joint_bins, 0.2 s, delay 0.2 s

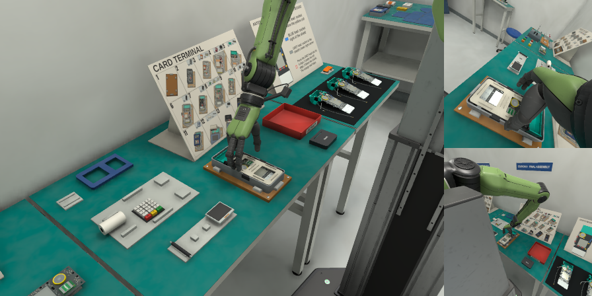R joints -60 62 102 -1 60, 195 -393 884, -4 12 -99, 99 12 -2, 86, tips 15 -3 124, 24 98 125, 6 97 125, -10 40 66. Torso joints 879. Base. Camera 791 93 1443, -59 -57 -57, -70 71 0

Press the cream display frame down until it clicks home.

129 126 128 127 127 229 128 128 128 128 128 128 128 128 128 128 128 128 129 128 128 128
